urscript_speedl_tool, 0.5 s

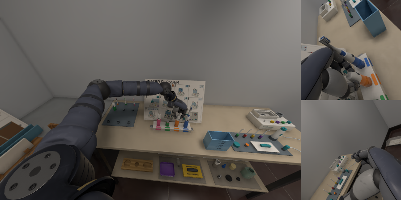R 550 277 -127, -14 21 97, 99 -3 15, 96, tips 15 -12 123, 21 106 124, 4 106 125, -13 107 122, -28 104 102. L 176 457 449, -1 100 1, -100 -1 0, 9, tips 16 -30 124, 16 -62 125, 7 -45 63, -10 -42 56, -22 -42 51. Base. Head 36 36. Camera 567, 0 59 81, 100 0 0

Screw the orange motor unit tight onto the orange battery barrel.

speedl(in_tool([0.000, 0.000, 0.000, 0.00, 0.00, 0.00]), a=5) # right
rq_move(0) # right
set_thumb([0.000, 0.000, 0.000]) # right
set_index([0.000, 0.000, 0.000]) # right
set_middle([0.000, 0.000, 0.000]) # right
set_ring([0.000, 0.000, 0.000]) # right
set_little([0.000, 0.000, 0.000]) # right
speedl(in_tool([-0.001, 0.000, 0.000, -0.01, 0.00, 0.53]), a=5) # left
rq_move(255) # left
set_thumb([-0.002, -0.010, -0.006]) # left
set_index([0.001, 0.009, -0.004]) # left
set_middle([0.000, 0.000, 0.000]) # left
set_ring([0.000, 0.000, 0.000]) # left
set_little([0.000, 0.000, 0.000]) # left
set_base([0.000, 0.000, 0.000])
set_head([0.00, 0.00])
